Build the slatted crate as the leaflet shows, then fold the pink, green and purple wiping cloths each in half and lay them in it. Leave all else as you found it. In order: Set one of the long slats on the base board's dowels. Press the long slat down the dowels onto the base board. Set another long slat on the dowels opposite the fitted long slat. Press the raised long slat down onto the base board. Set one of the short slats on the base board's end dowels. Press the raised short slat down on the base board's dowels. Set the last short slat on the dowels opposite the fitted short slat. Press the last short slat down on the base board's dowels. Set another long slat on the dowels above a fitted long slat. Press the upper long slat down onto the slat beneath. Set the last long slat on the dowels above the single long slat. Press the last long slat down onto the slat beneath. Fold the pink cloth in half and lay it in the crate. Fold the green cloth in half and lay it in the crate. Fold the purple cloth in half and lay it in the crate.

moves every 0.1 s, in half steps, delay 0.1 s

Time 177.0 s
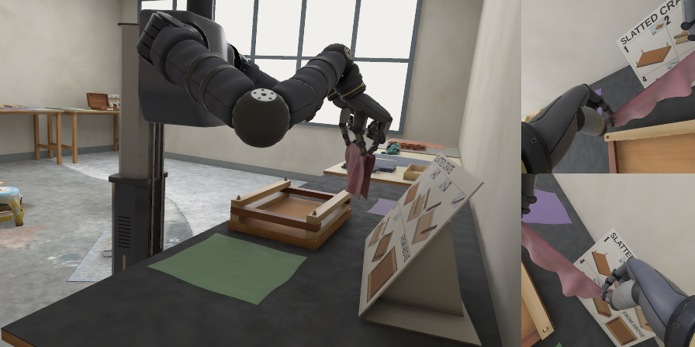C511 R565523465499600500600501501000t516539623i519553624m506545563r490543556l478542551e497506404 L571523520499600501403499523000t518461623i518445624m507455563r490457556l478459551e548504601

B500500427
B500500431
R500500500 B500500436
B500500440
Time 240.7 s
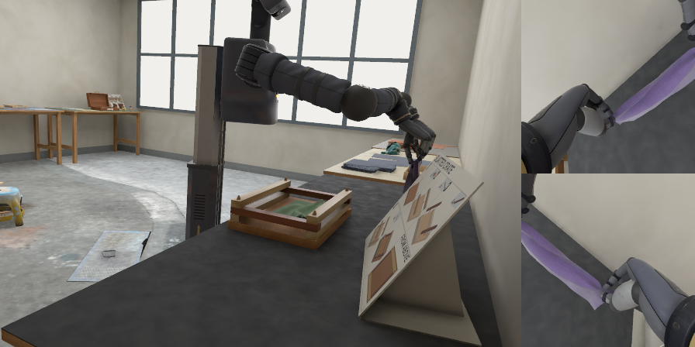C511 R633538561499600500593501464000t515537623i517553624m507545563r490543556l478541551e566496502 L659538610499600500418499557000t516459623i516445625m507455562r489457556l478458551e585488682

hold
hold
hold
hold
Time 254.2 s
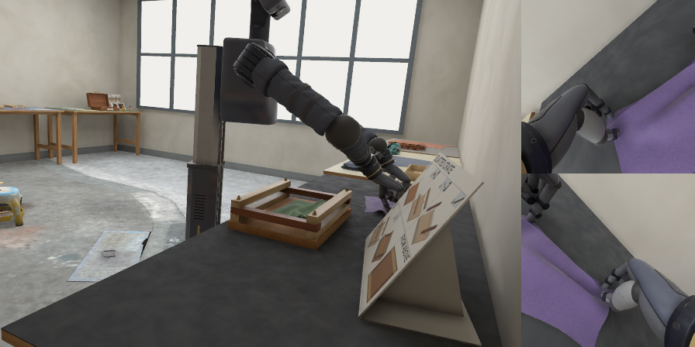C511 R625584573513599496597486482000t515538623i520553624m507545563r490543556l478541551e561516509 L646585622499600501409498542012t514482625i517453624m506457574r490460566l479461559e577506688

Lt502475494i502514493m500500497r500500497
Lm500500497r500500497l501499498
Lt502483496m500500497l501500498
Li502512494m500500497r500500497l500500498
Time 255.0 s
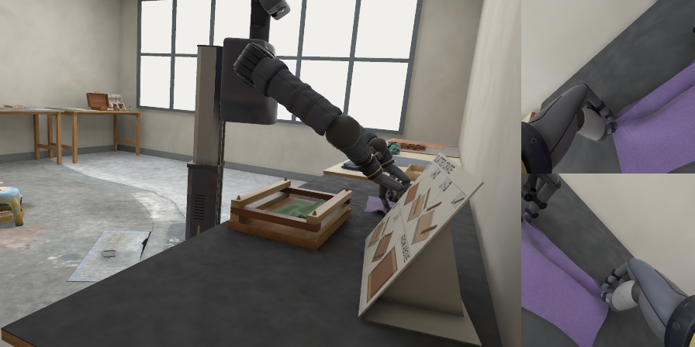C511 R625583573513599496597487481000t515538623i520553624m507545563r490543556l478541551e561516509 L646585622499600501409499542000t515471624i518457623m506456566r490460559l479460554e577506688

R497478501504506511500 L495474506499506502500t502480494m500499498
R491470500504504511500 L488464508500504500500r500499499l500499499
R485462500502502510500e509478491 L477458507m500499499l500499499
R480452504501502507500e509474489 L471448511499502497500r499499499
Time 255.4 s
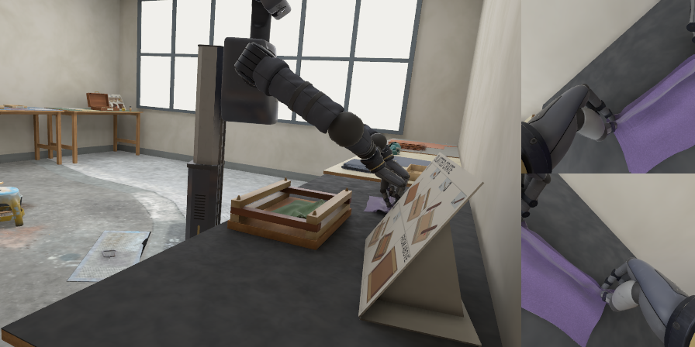C511 R623577573504600499597496477000t515538623i520553624m507545563r490543556l478541551e562512508 L644578623498600501411498545000t515470624i518457623m506456563r490459557l478459551e576501694

R475446506502502505500e506478487 L465440515499502497500r499499499
R471440506e504480486 L463436514499500497500r499498499
R468438507501500503500e505478489 L465436510
R470434508e508476493 L470434508r500499500
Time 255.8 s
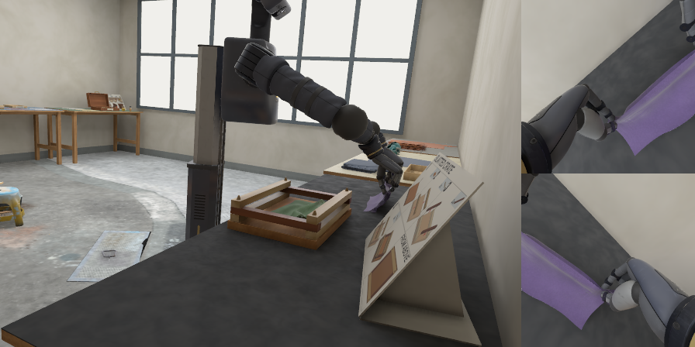C511 R619567574501600500597499476000t515538623i520553624m507545563r490543556l478541551e563508505 L638567626500600500411500546000t514470624i518457623m506455563r490458556l478458551e573496701

R477430507e511472494 L477430507
R485424504e512468497 L484424506
R493416501e512464497 L492416503
R498426499e512466499 L497426501
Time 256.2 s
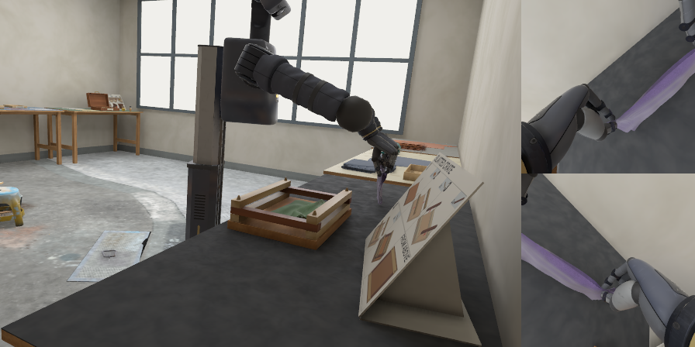C511 R613551576500600500597500476000t515538623i520553624m507545563r490543556l478541551e565502504 L632551627500600500411500546000t514470624i518457623m506455563r490457556l478458551e570489708

R500446500 L500446500
R500468500 L502468501
L502488501
hold
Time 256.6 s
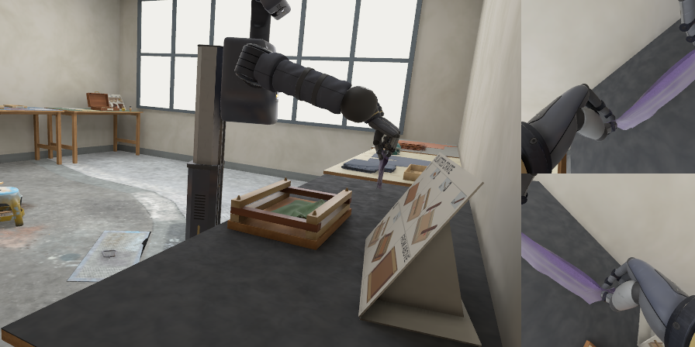C511 R613538576500600500597500476000t515538623i520553624m507545563r490543556l478541551e567496504 L632538627500600500411500546000t514470624i518457623m506455563r490457556l478458551e570483709

hold
hold
hold
hold
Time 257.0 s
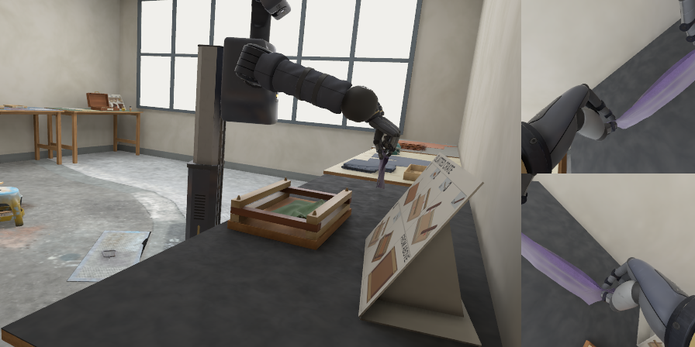C511 R613538576500600500597500476000t515538623i520553624m507545563r490543556l478541551e567496504 L632538628500600500411500546000t514470624i518457623m506455563r490457556l478458551e570483709

L500500500
hold
hold
hold
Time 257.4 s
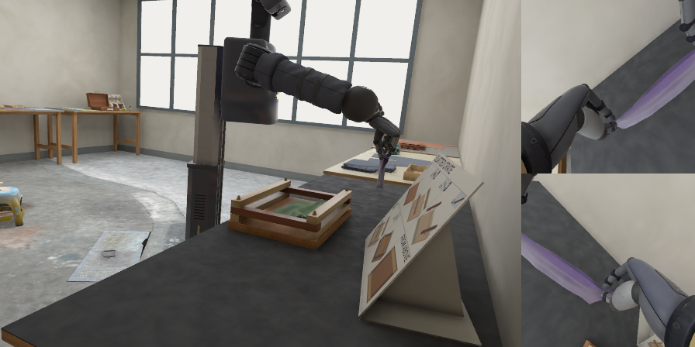C511 R613538576500600500597500476000t515538623i520553624m507545563r490543556l478541551e567496504 L632538628500600500411500546000t514470624i518457623m506455563r490457556l478458551e570483709

hold
hold
hold
hold
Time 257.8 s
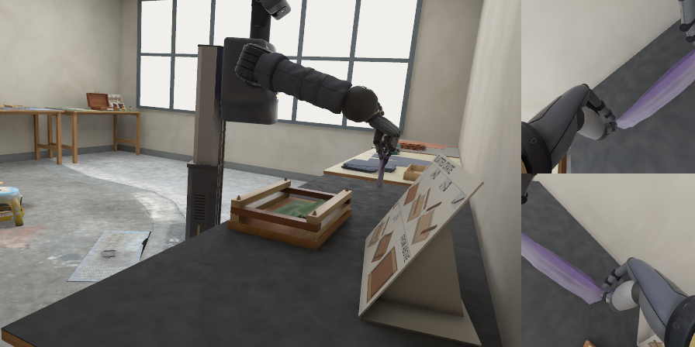C511 R613538576500600500597500476000t515538623i520553624m507545563r490543556l478541551e567496504 L632538627500600500411500546000t514470624i518456623m506455563r490457556l478458551e570483709

hold
hold
hold
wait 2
R499488493 L498488495
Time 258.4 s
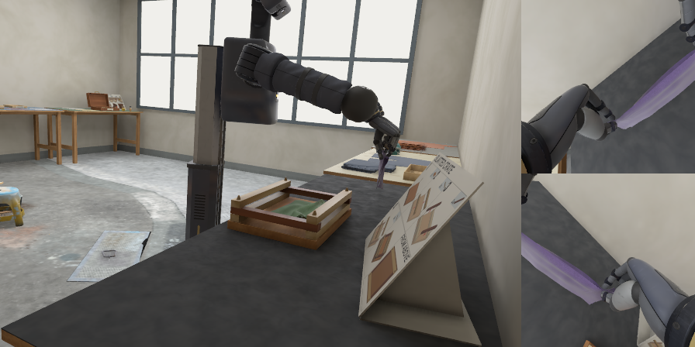C511 R613538576500600500597500476000t515538623i520553624m507545563r490543556l478541551e567496504 L632538627500600500411500546000t514470624i518456623m506455563r490457556l478458551e570483709

R499478482498498499500 L496478485
R497476457497496497500 L492474459499496497500
R496478432498494495500 L486476434498494495500
R497478420500492496500e453478424 L483478422501494494500e536496455
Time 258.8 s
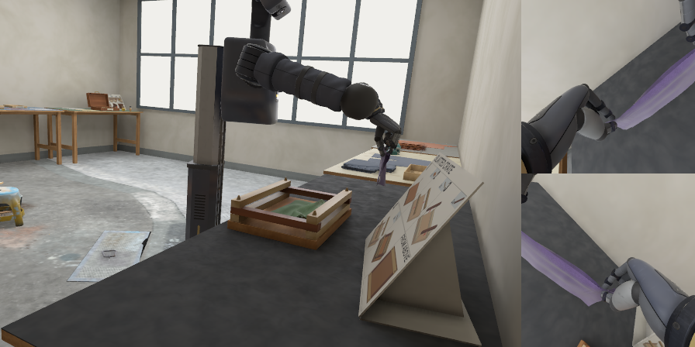C511 R613535572501600499597499478000t515538623i520553624m507545563r490543556l478541551e565494499 L631535623501600499410501545000t514470624i518456623m506455563r490457556l478458551e572483706

R498480418500492496500e448476426 L483478422501492494500e538494449
R497480420498492495500e442480430 L484478425498492495500e536496444
R496478421498492495500e438480434 L483480426498492495500e534498439
R496478421498492495500e433478439 L483480426498494495500e534498434
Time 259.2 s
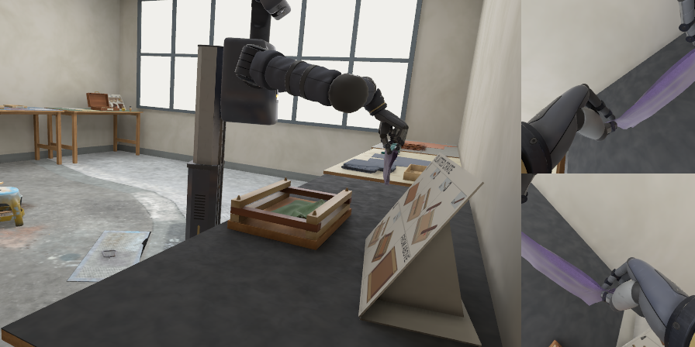C511 R612530554505600499598494483000t515538623i520553624m507545563r490543556l478541551e554490484 L627530606505600499408505539000t514470624i518456623m506455563r490457556l478458551e580482695

R496480421498492495500e431480444 L484480425498494495500e532496433
R497480420498494495500e429480448 L484478425499492493500
R497480424498494495500e430482455 L484480429498492495500
R497484444500494496500e444484468 L488484444499496497500
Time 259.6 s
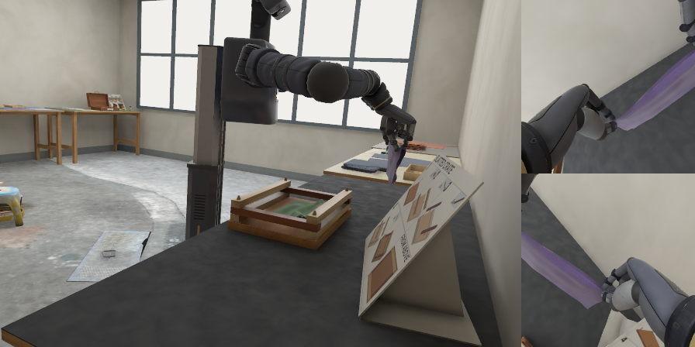C511 R611525534510599497599490490000t515538623i520553624m507545563r490543556l478541551e534484469 L623525587510599498406510533000t515470624i518456623m506455563r490457556l478458551e588481676

R499490464 L492490464499498497500
R501494483 L496496485499498497500
hold
hold
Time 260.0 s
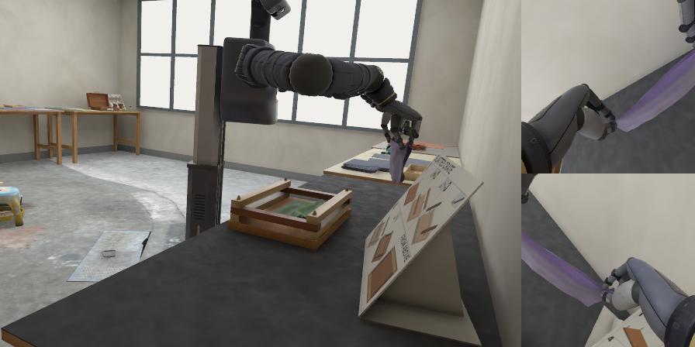C511 R611523527512599498599488492000t515538623i520553624m507545563r490543556l478541551e530483467 L622523580512599497406512531000t515470624i518456623m506455563r490457556l478458551e589480671

hold
hold
B494500497
B484500493
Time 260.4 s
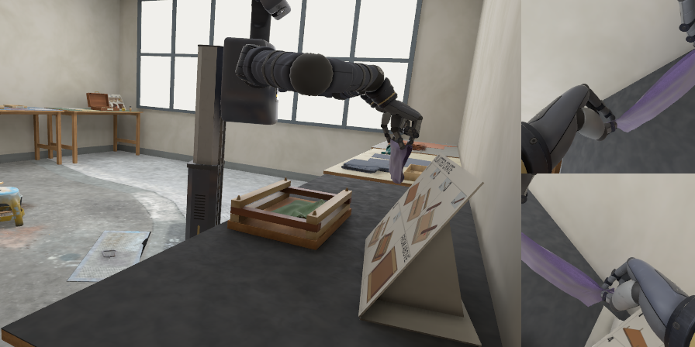C511 R611523527511599498599488492000t515538623i520553624m507545563r490543556l478541551e529483467 L622523581512599497406512531000t515470624i518456623m506455563r490457556l478458551e588480671

B473500487
B463501482
B454501477
R492498499 B446501476
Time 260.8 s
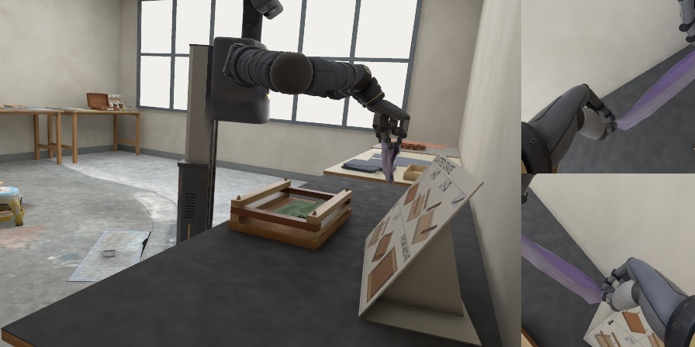C511 R598523524511599497599489488000t515538623i520553624m507545563r490543556l478541551e514483467 L611523577511599497407512535000t514470624i518456623m506455563r490457556l478458551e581480669

L498498499 B441501474
R497498501 L497498501 B437502471
B436502469
B436502471
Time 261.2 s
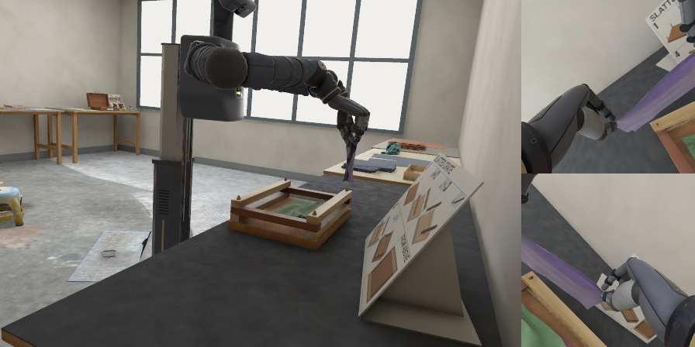C511 R565523518511599496597489480000t515538623i520553624m507545563r490543556l478541551e477483468 L582523570511599496410512542000t514470624i518456623m506455563r490457556l478458551e560480664

B439502473
B443501474
B449501478
B457501480
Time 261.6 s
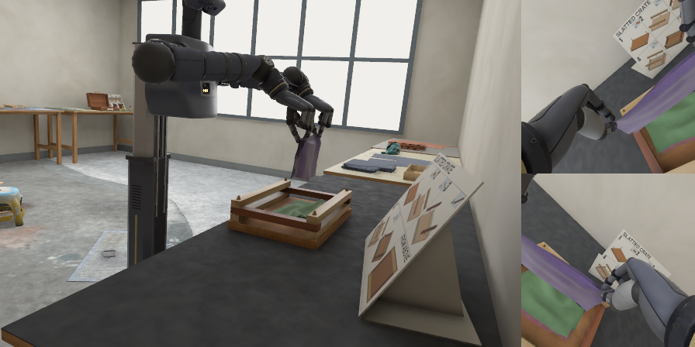C511 R530523515511599495595488472000t515539623i520553624m507545563r490543556l478541551e438483473 L551523565511599495414512550000t514470624i518456623m506455563r490457556l478458551e539480661

B466501484
L506502501 B477501490
R506504501 L506504501 B488500496
hold
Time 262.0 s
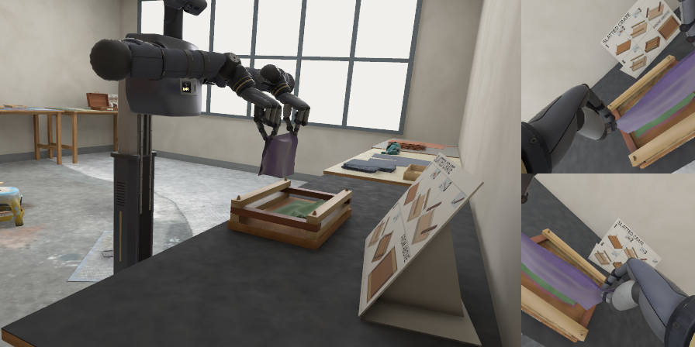C511 R509522515511599495593488467000t515539623i520553624m507545563r490543556l478541551e415483478 L533522564511599494417513554000t514470624i518456623m506455563r490457556l478458551e525480660

Rt502515495
hold
hold
Rt502515494
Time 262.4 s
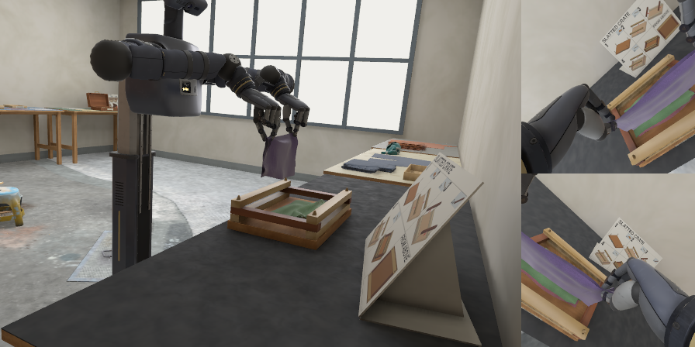C511 R510523515510599495594489467000t515539623i520553625m507545563r490543556l478541551e416483478 L534523564511599494417512554000t514470624i518456623m506455563r490457556l478458551e525480660

hold
hold
R503500499
hold
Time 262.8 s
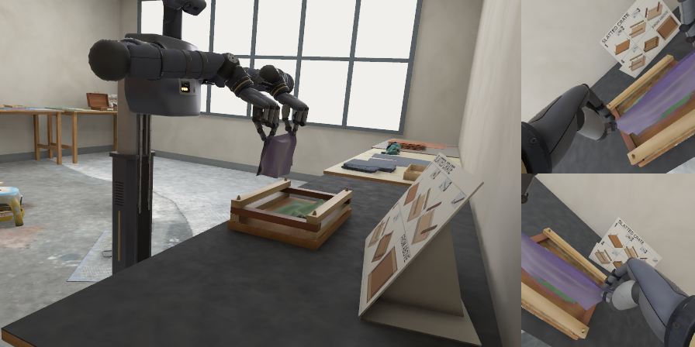C511 R509523515511599495594488467000t515539623i520553625m507545563r490543556l478541551e416483478 L534523564511599494417512554000t514470624i518456623m506455563r490457556l478458551e525480660

hold
R500508500 L500508500
R500516500 L503516499
R502514501 L503512499
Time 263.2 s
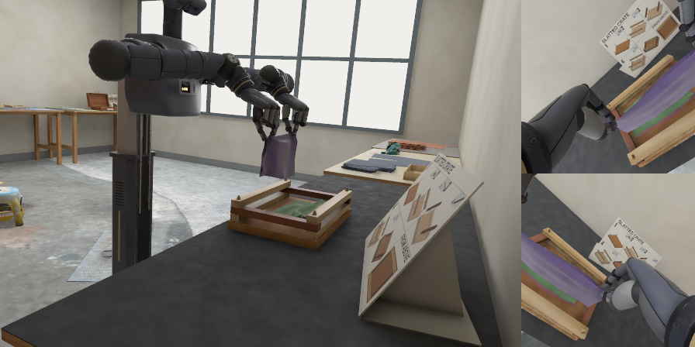C511 R509524515511599495594488467000t515539623i520553625m507545563r490543556l478541551e416483478 L534524564511599494417512554000t514470624i518456623m506455563r490457556l478458551e525481660

L502504501
hold
hold
hold
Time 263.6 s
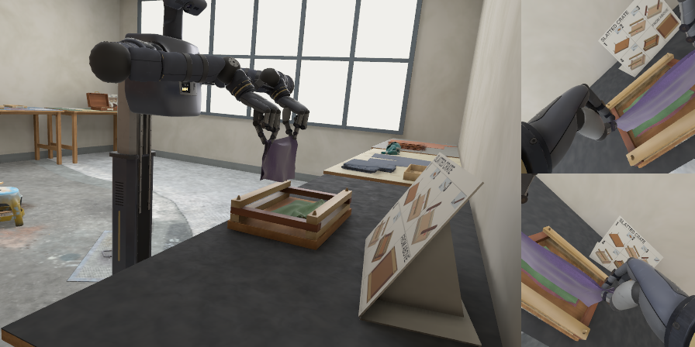C511 R510525515510599495594488467000t515539623i520553625m507545563r490543556l478541551e416484478 L534525564511599494417512554000t514470624i518456623m506455563r490457556l478458551e525482660

hold
hold
hold
hold
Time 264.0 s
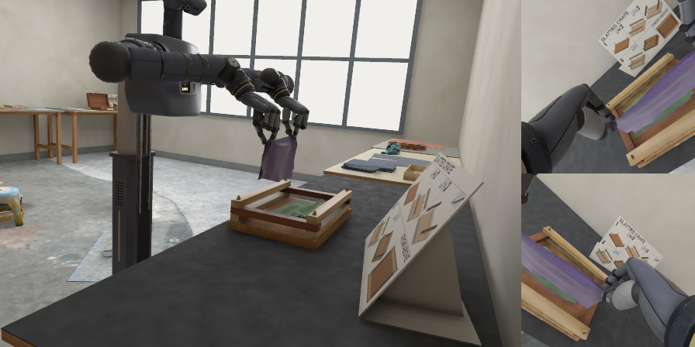C511 R510525515510599495594488467000t515539623i520553625m507545563r490543556l478541551e416484478 L534525564511599494417512554000t514470624i518456623m506455563r490457556l478458551e525482660

hold
hold
hold
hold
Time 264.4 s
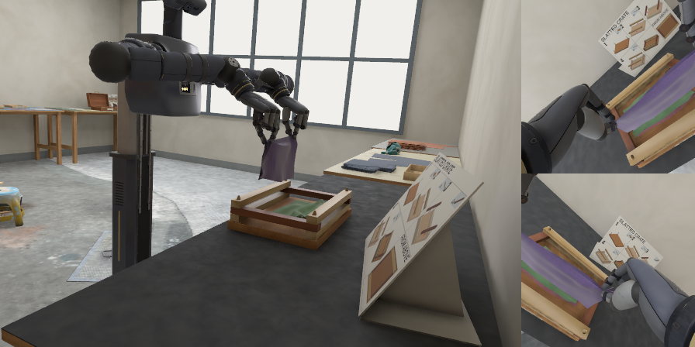C511 R510525515511599495594488467000t515539623i520553625m507545563r490543556l478541551e416484478 L534525564511599494417512554000t514470624i518456623m506455563r490457556l478458551e525482660

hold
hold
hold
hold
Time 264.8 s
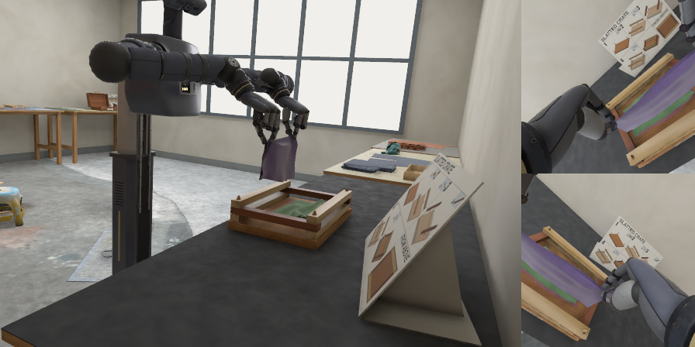C511 R510525515511599495594488467000t515539623i520553625m507545563r490543556l478541551e416484478 L534525564511599494417512554000t514470624i518456623m506455563r490457556l478458551e525482660

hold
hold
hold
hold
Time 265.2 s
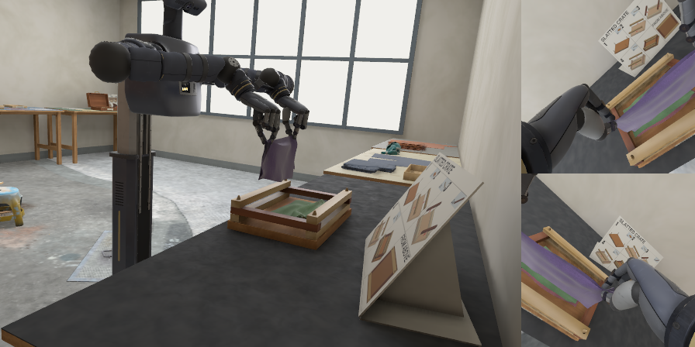C511 R510525515510599495594488467000t515539623i520553625m507545563r490543556l478541551e416484478 L534525564511599494417512554000t514470624i518456623m506455563r490457556l478458551e525482660

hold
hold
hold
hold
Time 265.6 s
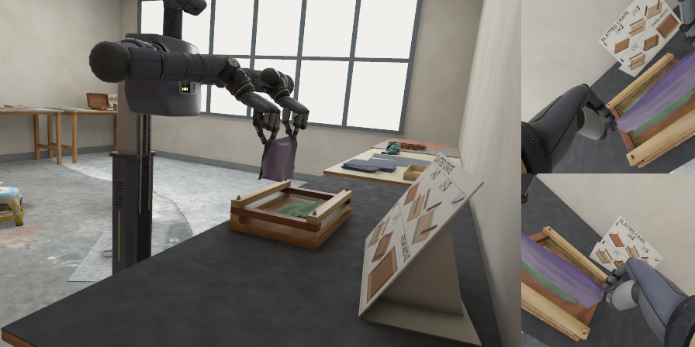C511 R510525515511599495594488467000t515539623i520553625m507545563r490543556l478541551e416484478 L534525564511599494417512554000t514470624i518456623m506455563r490457556l478458551e525482660

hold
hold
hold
R498514499497500497500 L499514502499500497500
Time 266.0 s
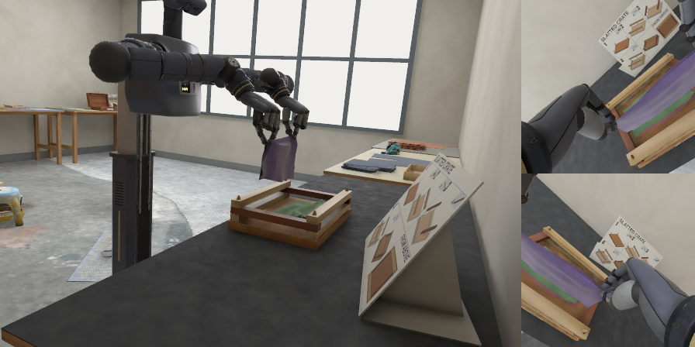C511 R510525515510599495594488467000t515539623i520553625m507545563r490543556l478541551e416484478 L534525564511599494417512554000t514470624i518456623m506455563r490457556l478458551e525482660

R497528501496500494500 L497530501498500495500
R496542500497500492500 L495542502497500492500
R496550500496500489500 L495550502495500491500
R495554502496500489500 L495554502495500491500
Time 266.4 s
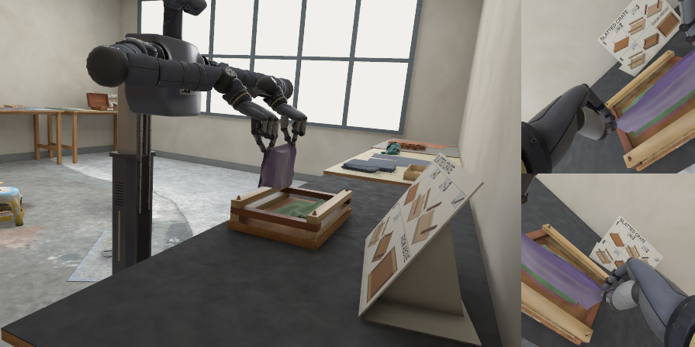C511 R509533515515599492593483467000t515539623i520553625m507545563r490543556l478541551e414486478 L534532564515599492418517554000t514470624i518456623m506455563r490457556l478458551e525486660

R497554503495500491500 L497552503496500489500e495528502
R500548500495500491500 L502548501495500491500e495524502
R506544496497500492500 L508544497496500494500e494526499
R513540495496500494500 L513540495497500492500e495522498
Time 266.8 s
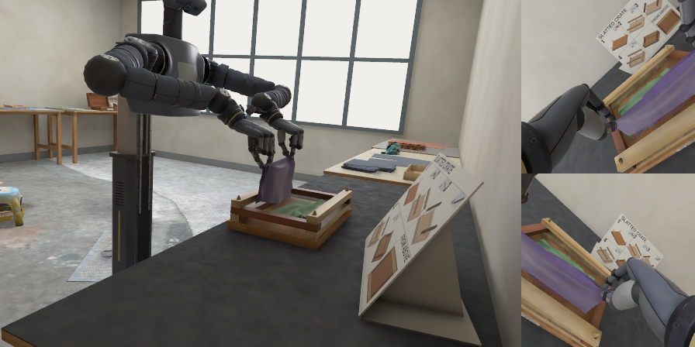C511 R509544515522597489591475468000t515539623i520553625m507545563r490543556l478541551e412491479 L534544564522597489419524553000t514470624i518457623m506455563r490457556l478458551e523492661

R517536492496500494500 L517538492
R520532489 L522532490498500495500
R525530487499500497500 L525530489
R525528487498500495500 L527528488497500497500
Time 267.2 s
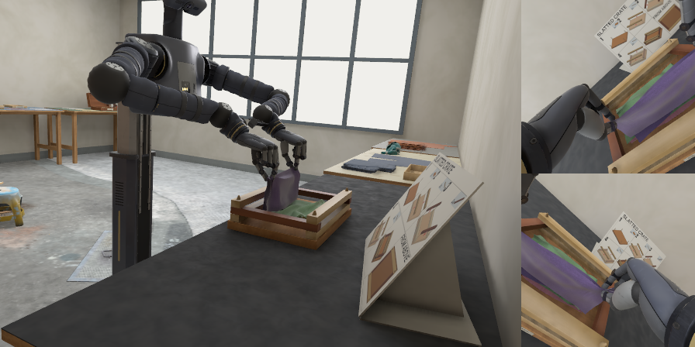C511 R514552513526596487591472468000t515539623i520553625m507545563r490543556l478541551e414496480 L538552562526596488420528553000t514470624i518457623m506455563r490457556l478458551e522497660

R525528487498500495500 L527528488497500497500
R527528488497500497500e519510506 L525528489498500495500
R528526486497500497500 L525526487
R528526486 L527528488497500497500
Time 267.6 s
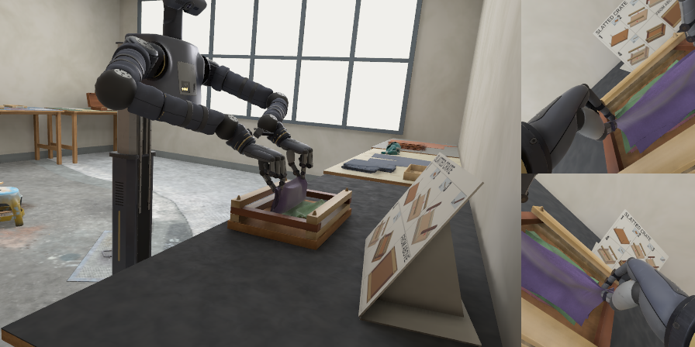C511 R520558510529595486590468469000t515539623i520553625m507545563r490543556l478541551e417499481 L544558559529595486421531552000t514470624i518457623m506455563r490457556l478458551e521501658

R525528487500500496500 L527528488497500497500
R525526487498500495500 L527526488498500495500
R526526486497500497500 L527526488e494508484
R527528488497500497500 L527528488497500497500e495508482
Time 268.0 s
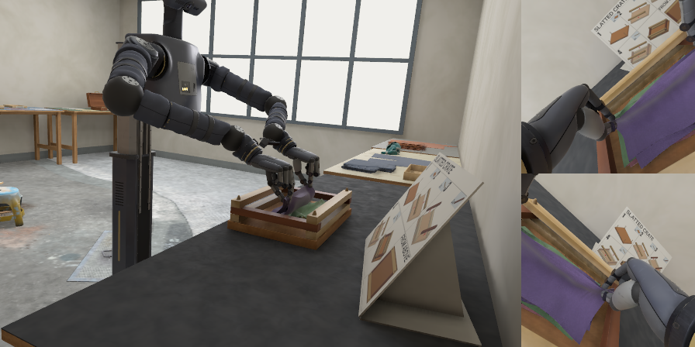C511 R527565506531594484589465470000t515539623i520553625m507545563r490543556l478541551e422503484 L551565556531594485422534552000t514470624i518457623m506455563r490457556l478458551e519505654

R525528487498500495500 L528528486
R525528487 L527528488499500497500
R526526486499500497500 L525524487498502495500
R523524488497500497500 L522524490
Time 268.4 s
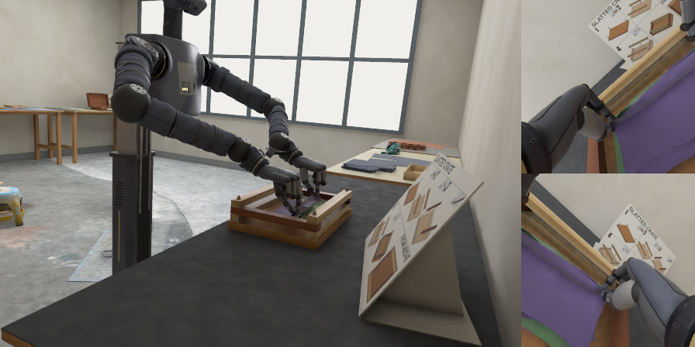C511 R532570504533593484588463470000t514539623i520553625m507545563r490543556l478541551e425507486 L556570553533593484423537552000t514470624i518457623m506455563r490457556l478458551e517507650

R519518491 L519520493499500497500
R511510494 L511510496
hold
hold
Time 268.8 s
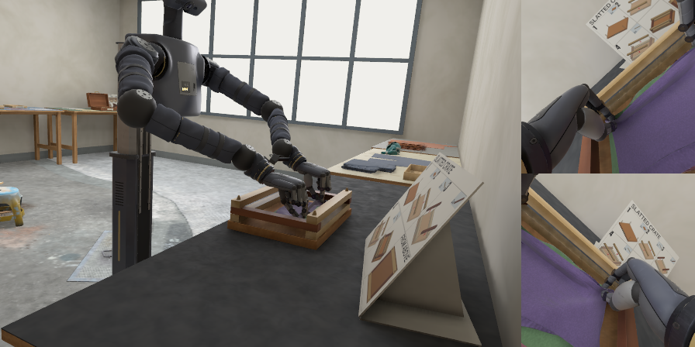C511 R536574502535592483588462471000t514539623i520553625m507545563r490543556l478541551e428510488 L560574551534592483423538552000t514470624i518457623m506455563r490457556l478458551e516509647

hold
Rt502515495 Li503514493
Rt502508497i499491496m500499502r500499502l500500501 Lt502486496i501505497m500500502r500501502l500501501
Rt501496500i497504499m500499506r500499504l501498505 Lt501496499i498488502m500501506r500501504l500501503
Rt501487501i496513501m500497509r500498508 Lt501504500i497477502m500503509r500503507l501503506
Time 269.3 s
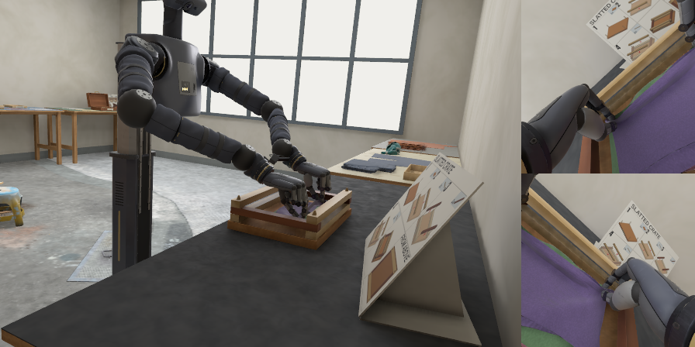C511 R536574502535592483587461471000t514539623i518554624m507544565r490542557l478541553e428510488 L560574551535592483423538552000t514469624i518454623m506456565r490458558l478459552e516509648

Rt501486501i496515501m500499508r500499505l501498507 Lt501506501i497476502m500501508r500502508l501502507
R499500502501500498500t500488501m500499504 Lm500500506
Rt500495500i499505500m500500502r500500502 Li500494500m500500502r500500502
Rt500499500i500501500m500501502r500500502 Lt500501500m500499502r500500501l500500501
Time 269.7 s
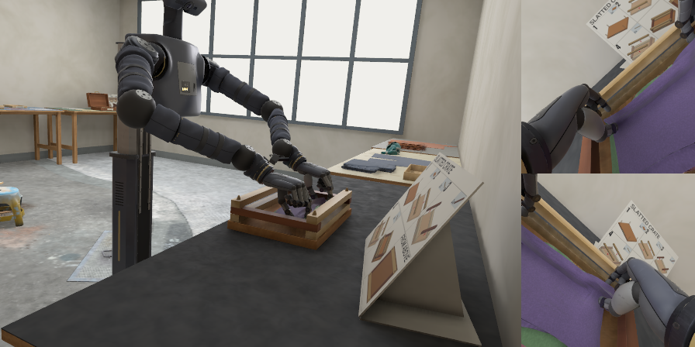C511 R535574502535592483587461470015t515525624i515568625m507542572r490541563l479539559e427510488 L560574551535592483423538552015t515474625i515431625m507457573r490460565l479461559e516509648

Rr500500502 Li500501500r500500501
Rr500500502
hold
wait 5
R503498499
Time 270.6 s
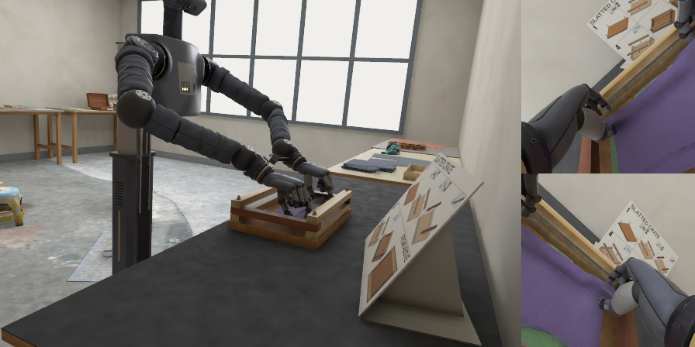C511 R535574502535592483587461470016t515525624i515569625m507543574r490540566l479539560e427510488 L560574551535592483423538552015t515474625i515432625m507456575r490460566l478461559e516509648

R508492497 L506492496
R511484496 L511484494
R508470497e506480492 L511472496
R503458499e501472487 L503460499
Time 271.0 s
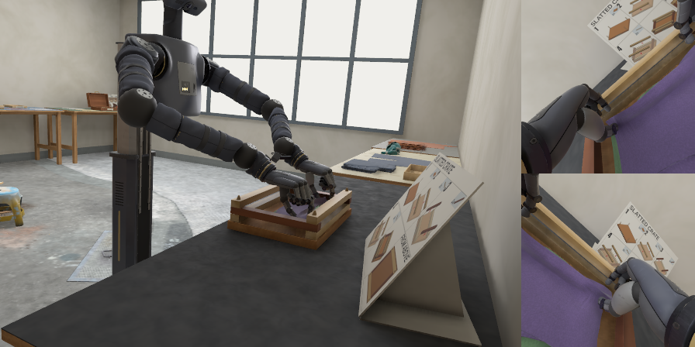C511 R537570501535592483587461470016t515525624i515569625m507543574r490540566l479539560e428508487 L561570550535592483423538552015t515474625i515432625m507456575r490460566l478461559e516508647

R496448500 L498448504
R490440502 L493440506e517464516
R489426506 L489428506e519458517
R486420507 L486422507e518458519
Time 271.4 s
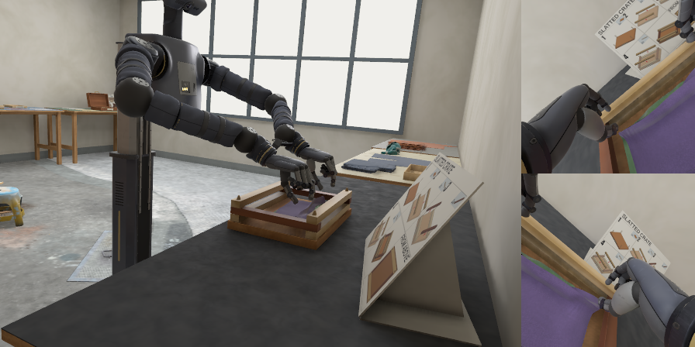C511 R536557502536592483587461470016t515525624i515569625m507543574r490540566l479539560e426501484 L560557551535592483424539552015t515474625i515432625m507456575r490460566l478461559e520500650

R489436506 L489434506e513466515
R491456505 L492454503e508476506
R497478503 L495478502e504488506
Le502494501
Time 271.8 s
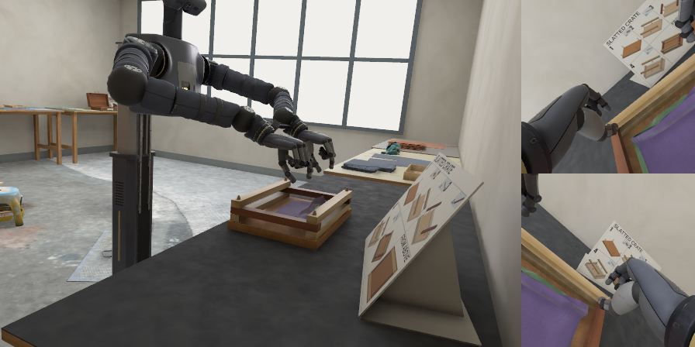C511 R534546503535592483587461470016t515525624i515569625m507543574r490540566l479539560e424496482 L558546552535592483423538552015t515474625i515432625m507456575r490460566l478461559e522495653

R500500500
R500500500
R497498501t500495500i500505500 Lt500504500i500496500
R490494507501500503500t500487500i500513500 L489494504t500512500i500488500
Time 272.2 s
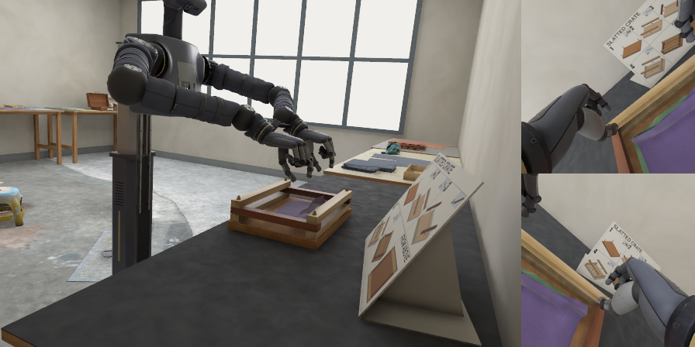C511 R534546503535592483587461470017t515524624i515570625m507543574r490540566l479539560e424496482 L558546552535592483423538552016t515475625i515431625m507456575r490460566l478461559e522494653

R480488511t500485500i500515500 L476486509501500503500t500516500i500485500
R462476520502500505500 L461474518502498505500
R446466528505500509500 L445466524503498508500
R437460533504500511500i500501500 L435462528504500511500i500498500e508472521
